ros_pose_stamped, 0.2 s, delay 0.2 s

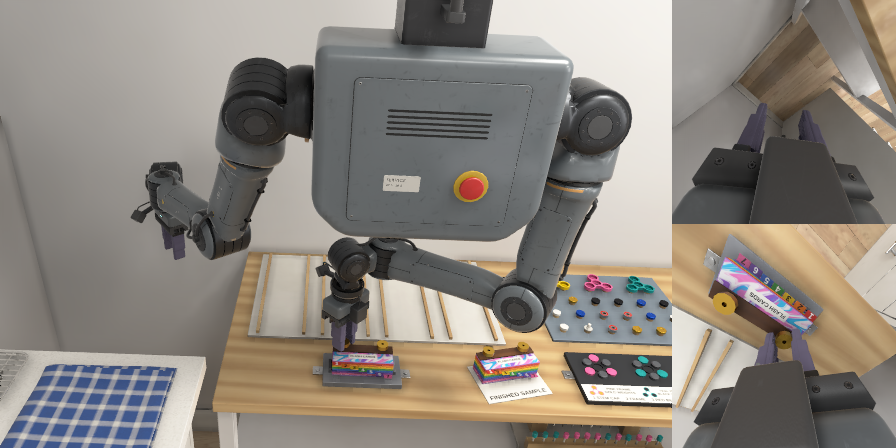R 153 90 840, 0 0 -100, -72 69 0, 23. L 466 526 851, 0 0 -100, -80 -60 0, 47. Base. Camera -809 143 1692, 86 -2 -51, 0 -100 5
right_pose: {position: {x: 0.1533, y: 0.0897, z: 0.8400}, orientation: {x: 0.393, y: -0.920, z: 0.000, w: 0.003}}
right_gripper: {position: 0.0234}
left_pose: {position: {x: 0.4664, y: 0.5264, z: 0.8509}, orientation: {x: -0.896, y: 0.445, z: -0.002, w: 0.001}}
left_gripper: {position: 0.0472}
base: {forward: 0.0000, left: 0.0000, turn_left: 0.000}

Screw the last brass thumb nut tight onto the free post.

right_pose: {position: {x: 0.1533, y: 0.0896, z: 0.8390}, orientation: {x: -0.053, y: -0.999, z: 0.000, w: 0.002}}
right_gripper: {position: 0.0137}
left_pose: {position: {x: 0.4665, y: 0.5268, z: 0.8512}, orientation: {x: -0.896, y: 0.445, z: -0.002, w: 0.001}}
